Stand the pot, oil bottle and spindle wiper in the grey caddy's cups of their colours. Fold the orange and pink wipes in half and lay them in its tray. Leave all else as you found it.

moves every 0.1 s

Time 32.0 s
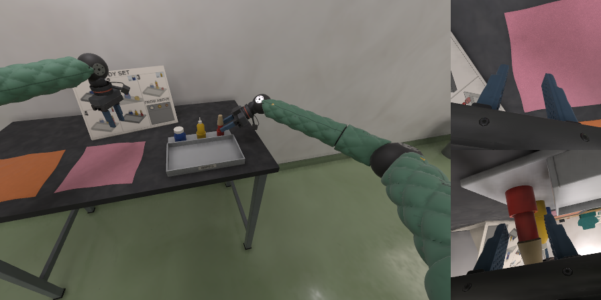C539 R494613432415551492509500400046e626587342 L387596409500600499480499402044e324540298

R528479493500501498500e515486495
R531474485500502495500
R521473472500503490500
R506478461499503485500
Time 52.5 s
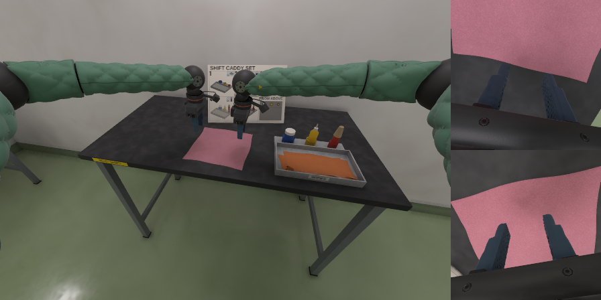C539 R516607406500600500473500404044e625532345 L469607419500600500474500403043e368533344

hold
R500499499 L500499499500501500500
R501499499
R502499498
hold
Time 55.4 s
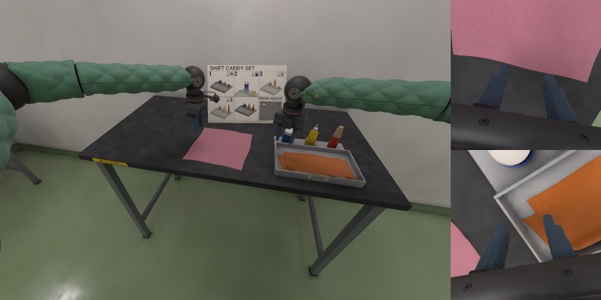C539 R561610397500600501590500456044e660539318 L469607419500600500473500404043e368533344

R519499495500483500500
R518499495500484499500
R513499496500488499500e503502497
R508498497500492500500
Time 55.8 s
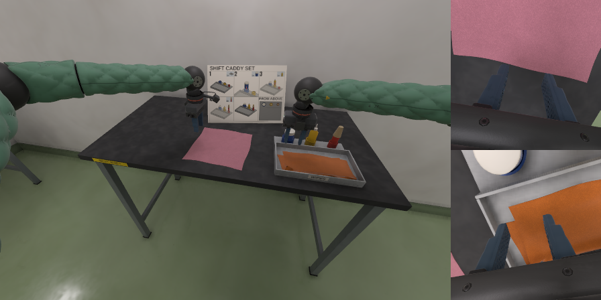C539 R569610396500600501597500478044e665540313 L469608419500600500473500404043e368533344

R503498498500496500500
hold
hold
R499498499500500500500
R499500499
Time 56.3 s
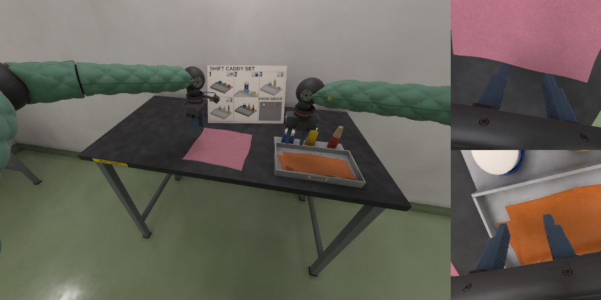C539 R570610395500600500598500481044e665540312 L469608419500600500473500404043e368533344

R499508500
R500518501
R500524502
R500524502e493509509
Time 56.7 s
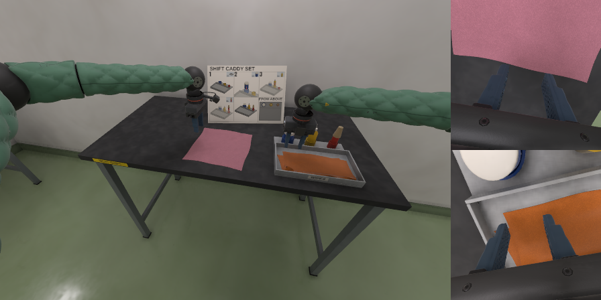C539 R570617396500600500598500481044e665544313 L469608419500600500473500404043e368533344

R499519501e493507509
R499513500
R499509499500500500500
R499510498
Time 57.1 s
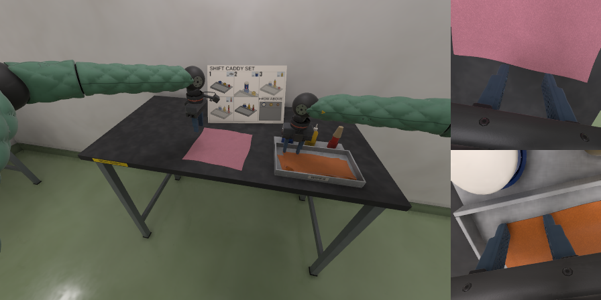C539 R570624397500600500598500481044e664545314 L469608419500600500473500404043e368533344

R499505499
R499503499500500500492
hold
hold
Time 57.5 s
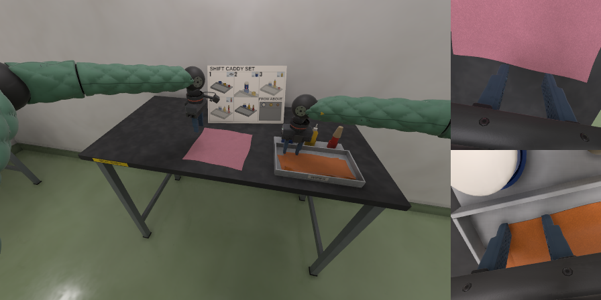C539 R570625397500600500598500481036e664546315 L469608419500600500473500404043e368533345

R499503499500500500492
hold
R499503499500500500492
hold
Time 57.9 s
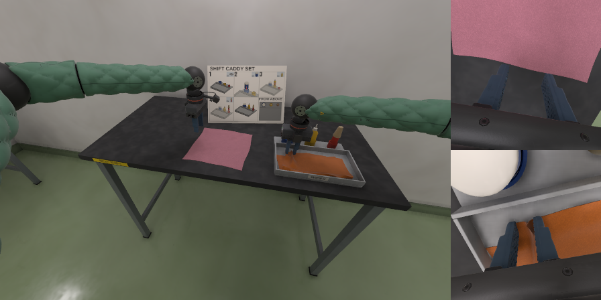C539 R570625397500600500598500481020e664546315 L469608419500600500473500404043e368533345

R500503498500500500492
hold
R500503498500500500495
hold
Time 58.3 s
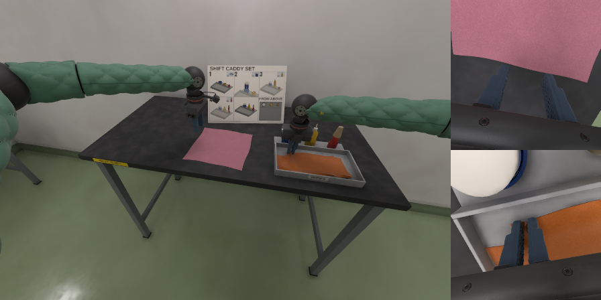C539 R570625397500600500598499481007e664546315 L469608419500600500473500404043e368533345

R499503499500500500497
hold
R499503499500500500497
hold
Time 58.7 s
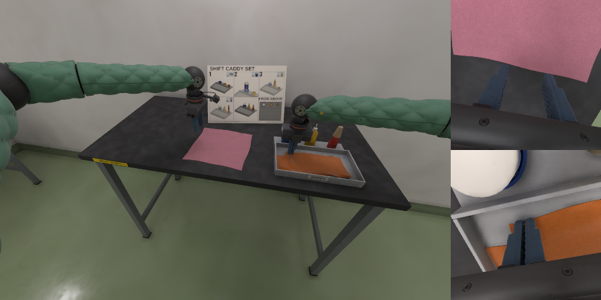C539 R570625397500600499598499481002e664546315 L469608419500600500473500404043e368533345

hold
R499502498
R498496497
R498490496
R496484494
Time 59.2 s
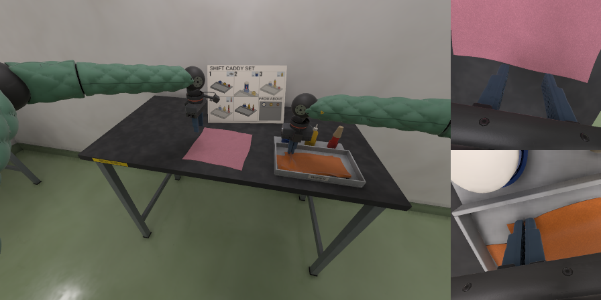C539 R570624396500600499598500481002e664545314 L469608419500600500473500404043e368533344

R495482492
R494483491
R493486491
R492487491
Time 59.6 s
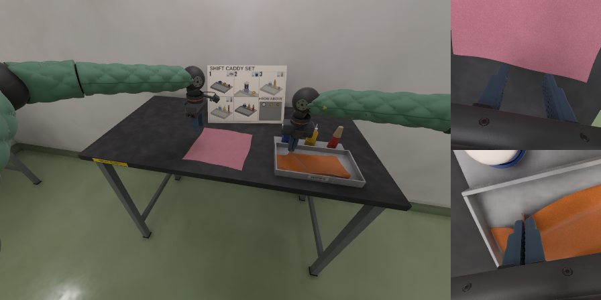C539 R568617393500600500598500481002e665543314 L469607419500600500473500404043e368533344

R493490492
R496493494
R498497497
hold
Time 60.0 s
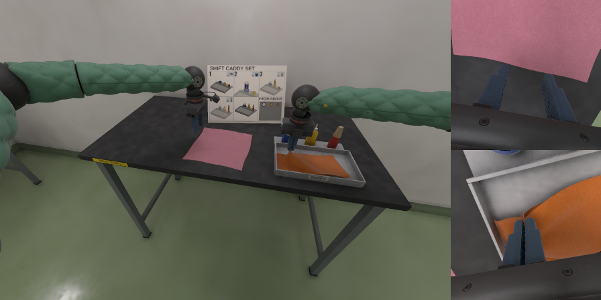C539 R566615391500600499598500481002e665542313 L469608419500600500473500404043e368533344

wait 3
R498498499
hold
hold
R499498499
hold
hold
